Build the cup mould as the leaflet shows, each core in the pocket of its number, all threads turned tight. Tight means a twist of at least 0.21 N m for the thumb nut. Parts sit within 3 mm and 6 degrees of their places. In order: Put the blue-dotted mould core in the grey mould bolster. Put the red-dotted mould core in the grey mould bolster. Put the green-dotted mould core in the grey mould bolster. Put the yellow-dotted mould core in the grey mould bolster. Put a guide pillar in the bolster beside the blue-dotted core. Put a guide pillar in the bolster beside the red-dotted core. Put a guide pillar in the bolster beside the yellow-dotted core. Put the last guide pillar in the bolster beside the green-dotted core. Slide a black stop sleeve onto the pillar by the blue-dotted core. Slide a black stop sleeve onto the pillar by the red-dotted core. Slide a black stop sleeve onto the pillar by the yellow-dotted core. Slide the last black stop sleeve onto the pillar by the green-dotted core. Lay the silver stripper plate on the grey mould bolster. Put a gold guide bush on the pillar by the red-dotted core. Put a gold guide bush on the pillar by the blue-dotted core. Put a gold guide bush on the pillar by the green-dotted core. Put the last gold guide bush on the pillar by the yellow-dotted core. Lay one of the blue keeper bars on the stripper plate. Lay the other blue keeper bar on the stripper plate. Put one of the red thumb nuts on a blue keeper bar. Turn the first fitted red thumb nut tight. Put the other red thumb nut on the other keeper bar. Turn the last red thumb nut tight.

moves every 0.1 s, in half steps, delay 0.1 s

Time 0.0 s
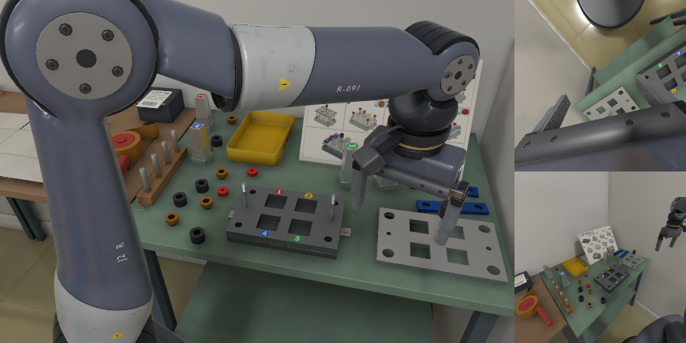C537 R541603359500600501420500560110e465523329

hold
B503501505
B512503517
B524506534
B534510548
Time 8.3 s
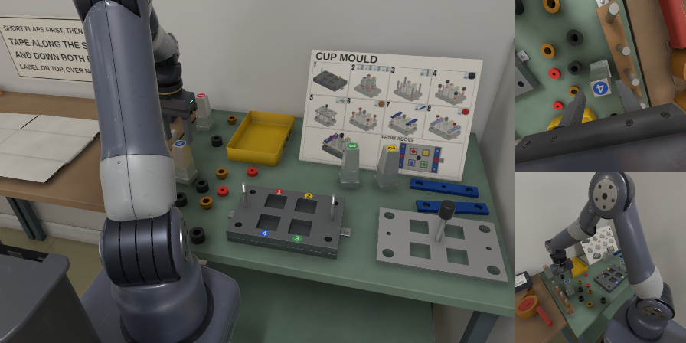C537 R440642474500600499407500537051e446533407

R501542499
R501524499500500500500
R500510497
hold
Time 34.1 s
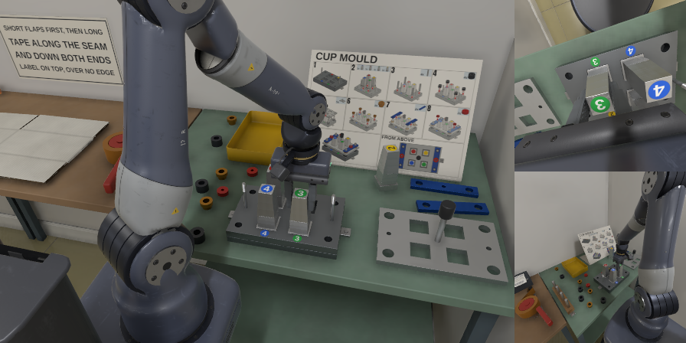C537 R512646417500600500403500526034e470525379

hold
hold
R500488497
R500468497
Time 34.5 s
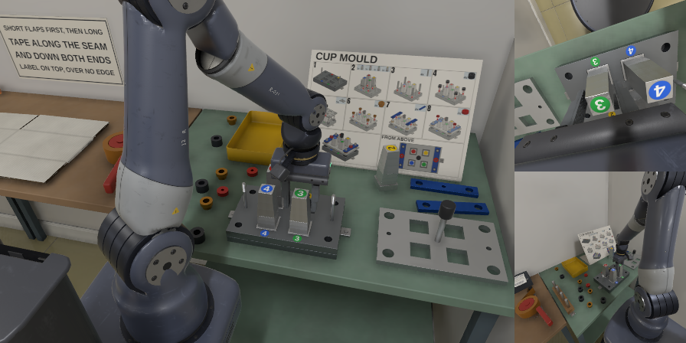C537 R512646416500600500403500526046e470525379

R509446505500498500506
R520430516500496500500
R544440532500492500500
R569470550500488500500
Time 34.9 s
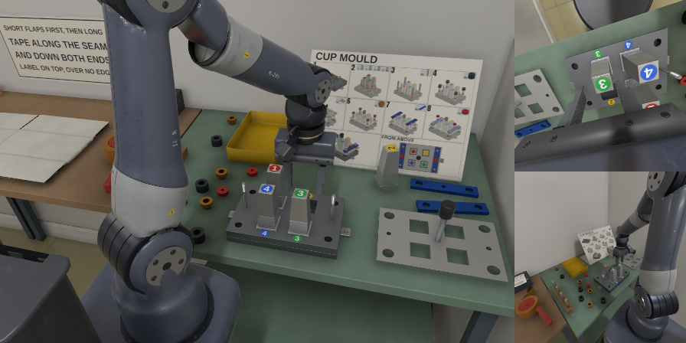C537 R517633420500600500403500523052e467524376

R586494563500484500500
R590502567500482500500
R589500566500482500500
R588500564500484500500
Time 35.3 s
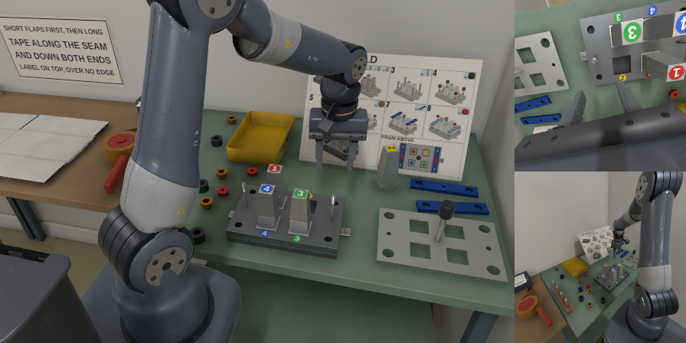C537 R536632434499600500401499510052e481530387

R589500566501484499500
R589500566501482499500
R589500566500482500500
R590500564500484500500
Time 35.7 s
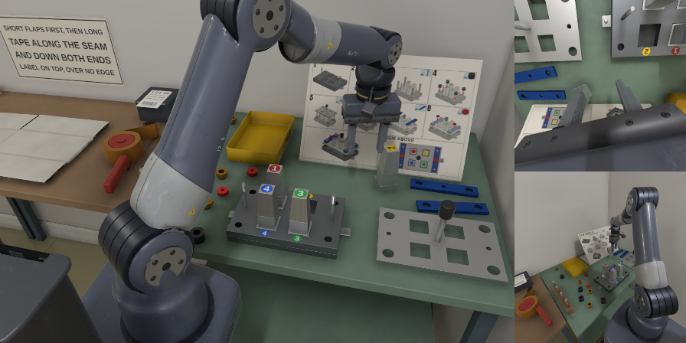C537 R555632449499600500400499497052e496542399

R582504559501486499500
R566508547503488497500
R542514531501492499500
R518514513501496499500
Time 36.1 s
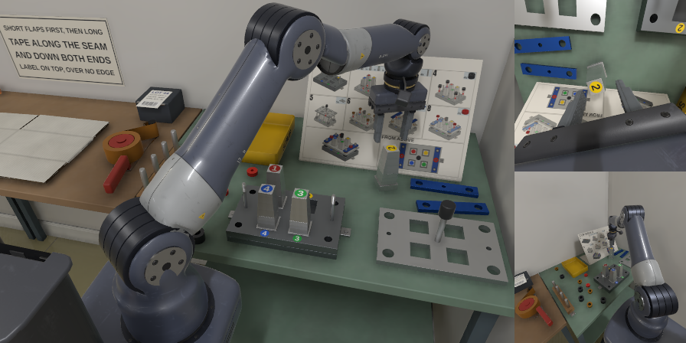C537 R569634459499600500401499488052e506557407

R503510503
hold
hold
R499498499
hold
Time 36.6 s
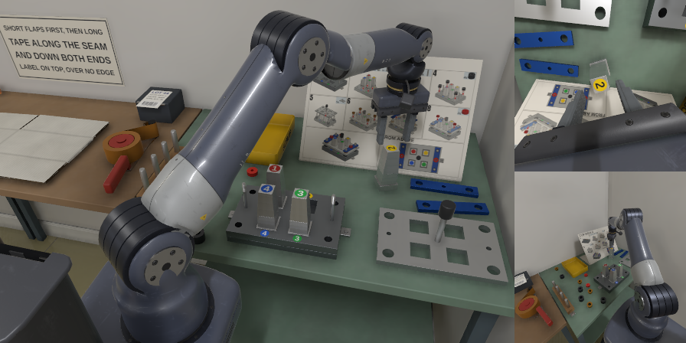C537 R570636460500600500401500487052e507557407

hold
hold
R497496497
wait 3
R499520499
R499542499
